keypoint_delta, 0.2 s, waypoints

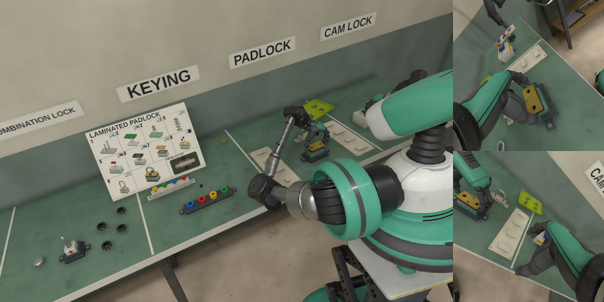R 517 680 955, 1 100 0, -40 0 92, 82, tips 15 -2 124, 24 95 125, 7 95 125, -10 40 66, -22 39 59. L 284 780 957, 1 100 1, -91 1 -41, 75, tips 15 -1 124, 24 -92 126, 6 -92 126, -10 -40 62, -22 -39 57. Camera 1701, -8 62 78, 99 13 0

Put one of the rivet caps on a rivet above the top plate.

R500500500499499505502499496t500500500i500500500m500500500r500499499l501501499 L500500500504500502496501498t500500500i500500500m500501500r500500502l500500503
